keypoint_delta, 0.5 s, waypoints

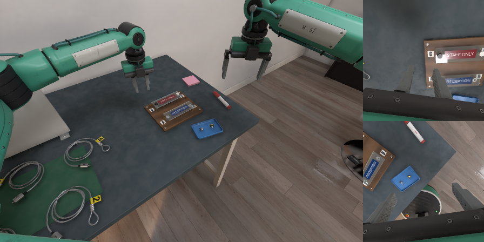R 209 328 524, 0 100 0, 100 0 -8, 110. L -164 431 591, 0 100 -1, 92 0 38, 36. Camera 1378, 0 73 68, 100 0 0

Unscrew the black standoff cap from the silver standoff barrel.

R500500500 L541559525500500459499499541
